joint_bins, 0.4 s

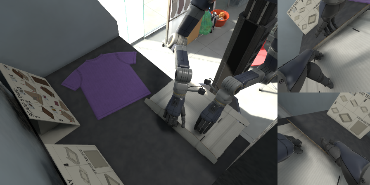R joints 0 36 -48 75 18 -66 36, 520 76 789, -13 18 -98, 96 28 -7, 0, tips 65 95 79, 23 83 105, 5 86 112, -13 80 106, -32 68 92. L joints 0 -5 -9 110 -9 -68 12, 434 163 776, 2 1 -100, -100 -6 -2, 94, tips 14 8 124, 21 -103 125, 4 -98 125, -13 -105 121, -28 -104 103. Torso joints 559. Base. Camera 970 356 1738, -34 -47 -82, -77 64 -4

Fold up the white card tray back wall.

130 119 126 133 122 131 129 0 128 128 128 128 128 128 128 128 128 128 128 128 128 128 128 128 128 128 128 128 128 128 255 128 128 128 128 128 128 128 128 128 128 128 128 128 128 128 128 128 128 128
